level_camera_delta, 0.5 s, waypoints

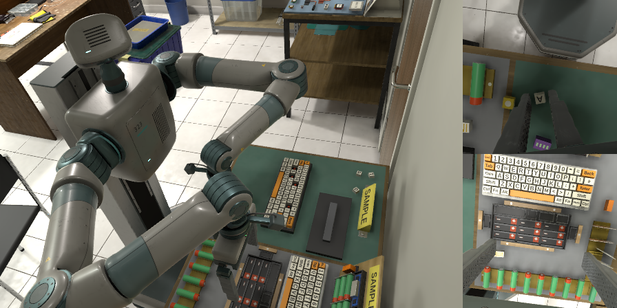R -72 756 397, 0 100 0, -34 0 -94, 128. L -148 932 677, -9 100 1, 6 0 100, 26. Base. Camera 972, -9 70 71, 99 13 0

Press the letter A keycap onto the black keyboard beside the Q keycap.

R500500501500500500501 L496513499499495502500
